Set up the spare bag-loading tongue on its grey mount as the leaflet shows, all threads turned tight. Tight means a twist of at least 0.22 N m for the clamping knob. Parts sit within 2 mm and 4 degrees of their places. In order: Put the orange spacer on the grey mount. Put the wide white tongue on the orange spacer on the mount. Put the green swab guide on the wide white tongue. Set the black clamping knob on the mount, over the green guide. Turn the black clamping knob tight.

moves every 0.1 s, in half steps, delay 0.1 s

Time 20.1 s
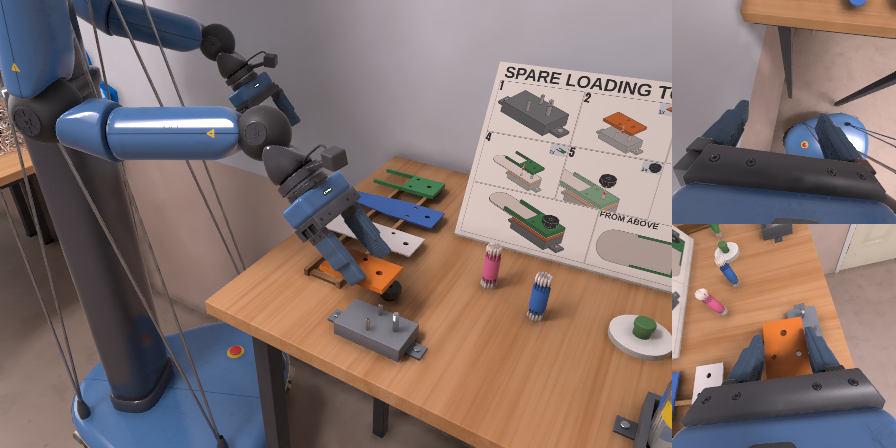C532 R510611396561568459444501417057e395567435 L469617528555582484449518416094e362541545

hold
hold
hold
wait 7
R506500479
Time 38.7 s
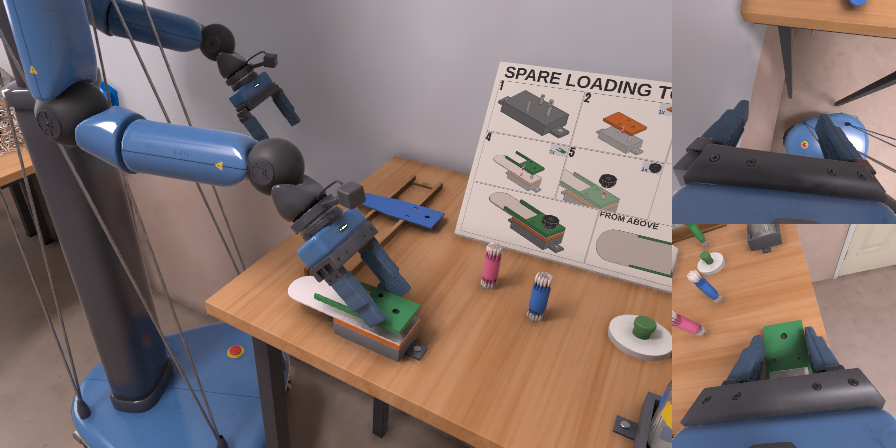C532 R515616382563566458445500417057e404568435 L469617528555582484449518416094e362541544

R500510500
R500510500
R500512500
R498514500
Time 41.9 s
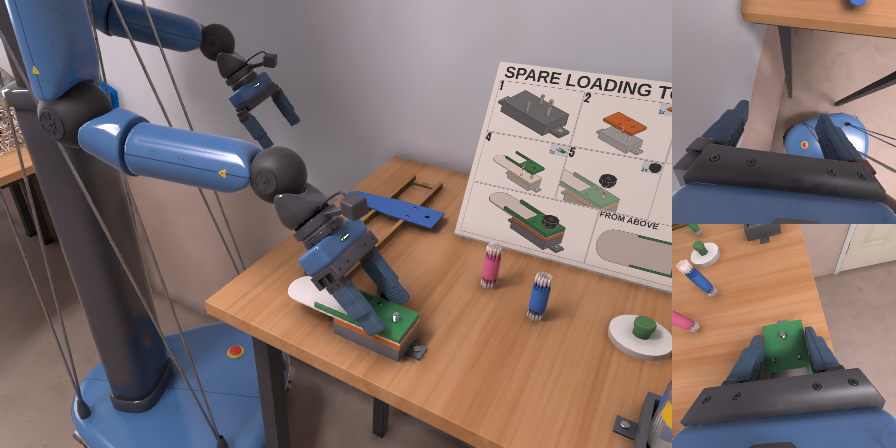C532 R515620382561568460445500416057e406568434 L469617528555582484449518416094e362541544

hold
hold
R500500500500500500515
hold
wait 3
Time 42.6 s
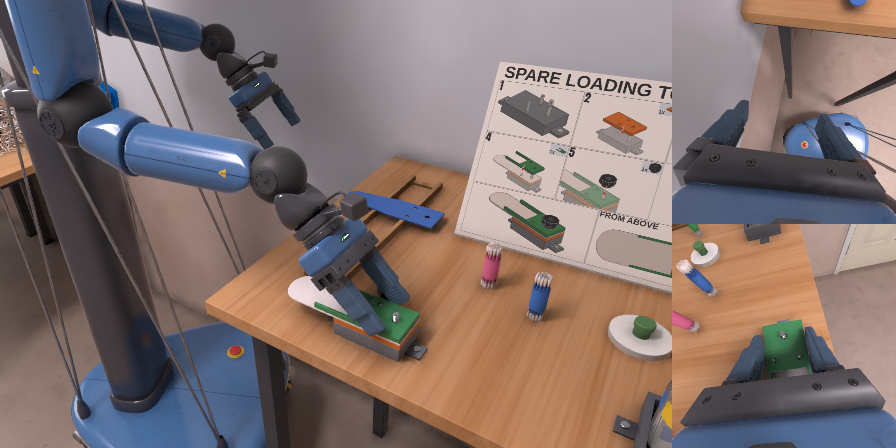C532 R515620382561568460445500416057e405568434 L469617528555582484449518416094e362541544

hold
hold
hold
R500474502500506502494
R501452510500514504489
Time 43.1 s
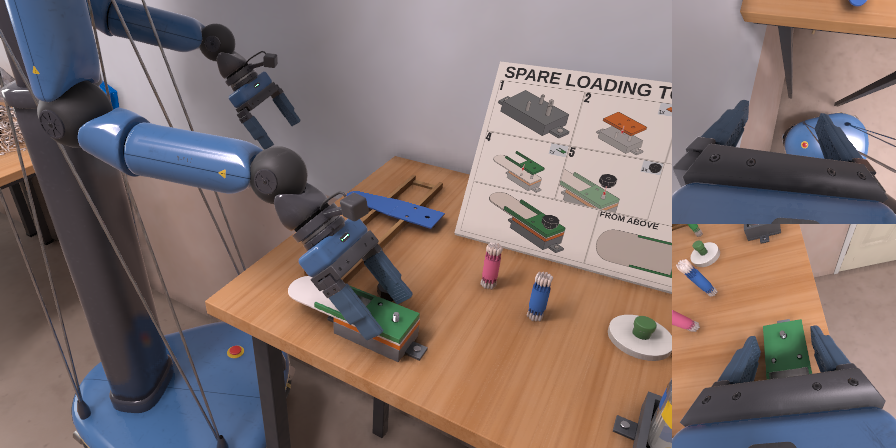C532 R515619382561568459444500417072e405568434 L469617528555582484449518416094e362541544

R502458526501530506500
R504472542501546508483
R506484562498554504500
R507496576496556498496
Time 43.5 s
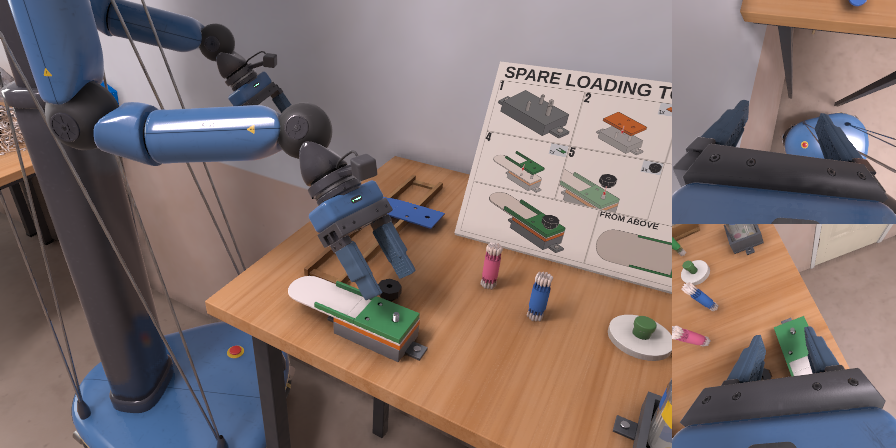C532 R516611390545571445424497435055e409568433 L468617528555582484449518416094e362541544

R505508574493550493500
R502518562493540491500
R500526542495528492500
R498528524496516496500
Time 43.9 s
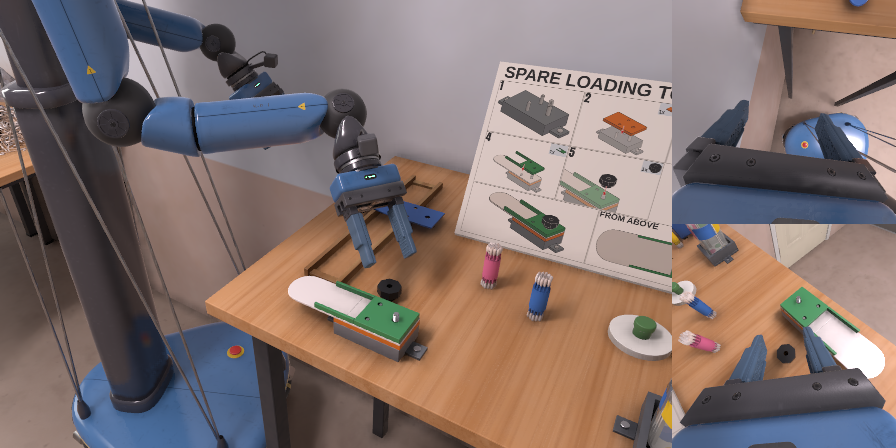C532 R517613405527566429407499464053e421568434 L469617529555582484449518416094e362541544

R499518510498506498500
R500506502
R500502500502500500500
hold
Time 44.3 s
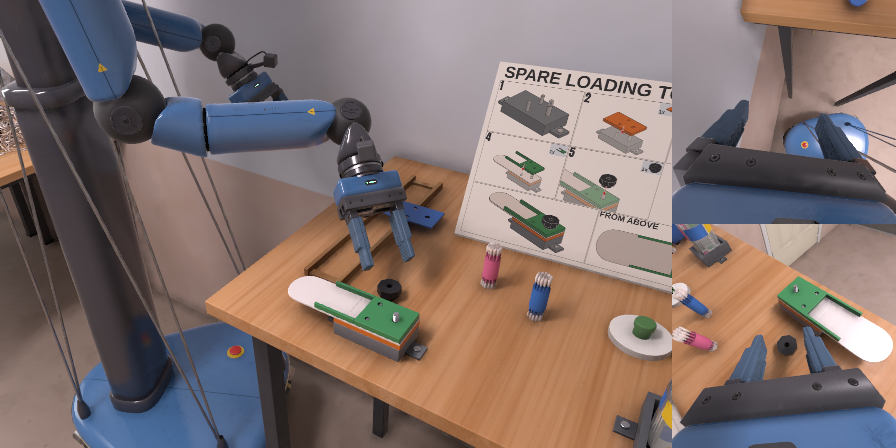C532 R517616407524564427405500469053e425567435 L469617528555582484449518416094e362541544

hold
R502514496
R503528492
R503534488
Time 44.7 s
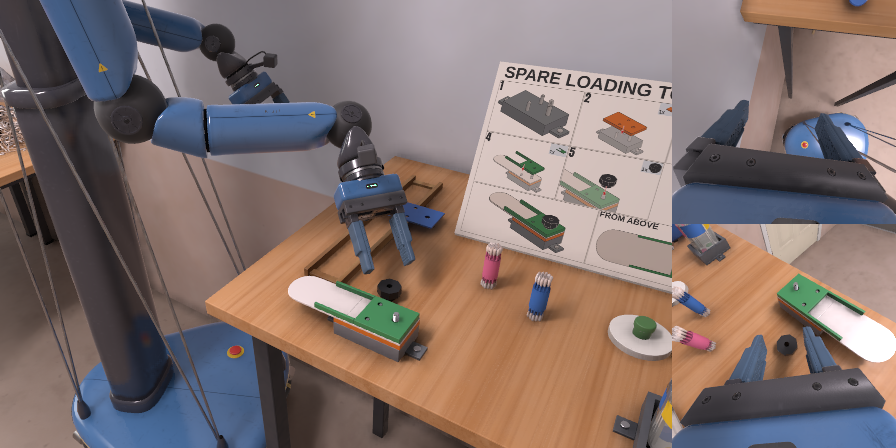C532 R517619406524564427405500469053e425567435 L469617528555582484449518416094e362541544

R503532488
R503528490
R503522494500500500476
R502512496
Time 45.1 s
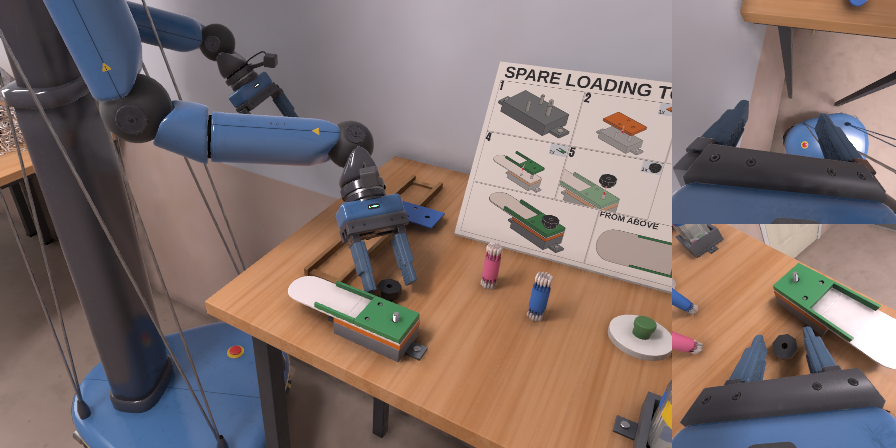C532 R518626403524564427405500469053e427567435 L469617528555582484449518416094e362541544

R500506498
R500504498
hold
R500500498500500500493
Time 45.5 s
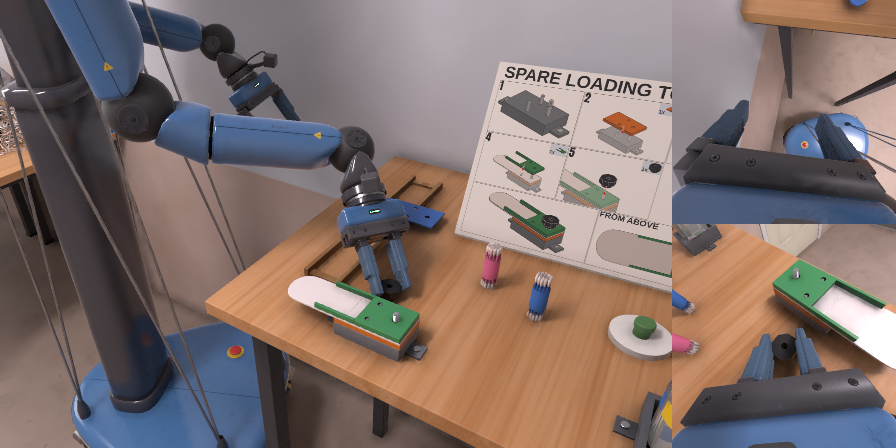C532 R518627403524564427405500469033e428566435 L468617529555582484449518416094e362541544

hold
R500500500500500500504
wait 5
R500478498
R499454492500494500500
